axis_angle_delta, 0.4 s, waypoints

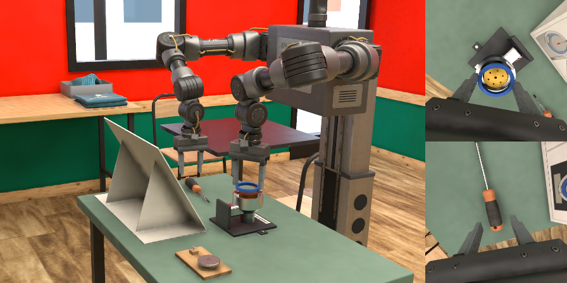R 446 -133 68, 0 0 -100, 100 -6 0, 56. L 420 217 127, 0 0 -100, 59 -81 0, 70. Base. Camera 1201 1531 642, -44 -86 -25, -90 44 2

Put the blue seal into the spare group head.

right position: 0.0 0.0 0.0
left position: -0.1 0.0 -1.5; rotation: -0.48 -0.81 -0.34 0.1; gripper: 6.1
base: 0.0 0.0 0.0
